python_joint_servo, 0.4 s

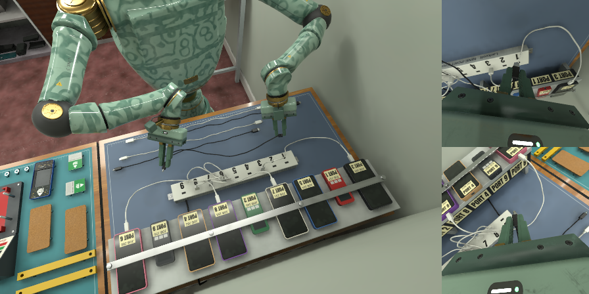R joints 84 35 -110 126 91 -140 11, 423 -219 154, 53 -47 -70, -67 -74 0, 11. L joints 67 45 -80 114 71 -93 64, 495 187 137, 46 -1 -89, 50 83 25, 15. Torso joints 388. Base. Camera 781 -194 832, -42 21 -88, 47 88 -1
right.servo_j([1.466, 0.603, -1.923, 2.200, 1.583, -2.447, 0.196])
right.gripper.move(0.011)
left.servo_j([1.166, 0.791, -1.399, 1.993, 1.232, -1.630, 1.120])
left.gripper.move(0.015)
torso.move(0.388)
base.move(0.000, 0.000, 0.000)

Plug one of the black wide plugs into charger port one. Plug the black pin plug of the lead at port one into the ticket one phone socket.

right.servo_j([1.435, 0.580, -1.855, 2.186, 1.401, -2.323, -0.105])
right.gripper.move(0.000)
left.servo_j([1.053, 0.853, -1.324, 2.004, 0.978, -1.408, 1.259])
left.gripper.move(0.000)
